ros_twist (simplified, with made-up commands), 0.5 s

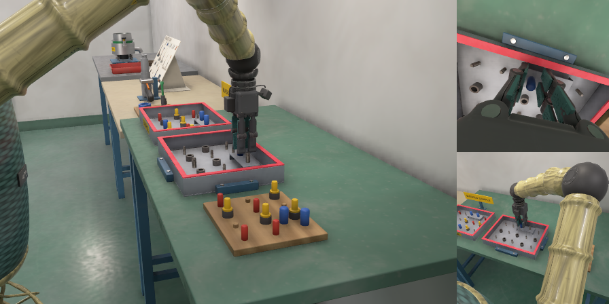R 695 244 52, 0 1 -100, 15 -99 -1, 27. Camera 480 -945 428, 14 94 -31, 99 -15 -2

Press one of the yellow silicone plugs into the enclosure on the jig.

twist: {linear: {x: 0.004, y: -0.039, z: 0.065}, angular: {x: 0.00, y: 0.00, z: 0.00}}
gripper: {position: 0.027}
